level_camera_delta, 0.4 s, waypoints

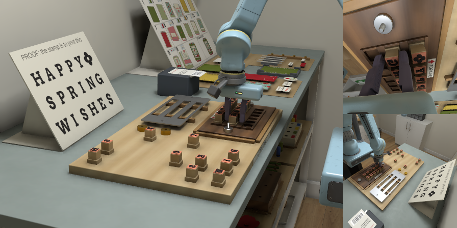R 160 408 1250, 0 100 0, -93 0 37, 27. Camera 1287, 1 31 95, 100 -2 0

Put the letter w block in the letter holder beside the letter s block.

R497489497
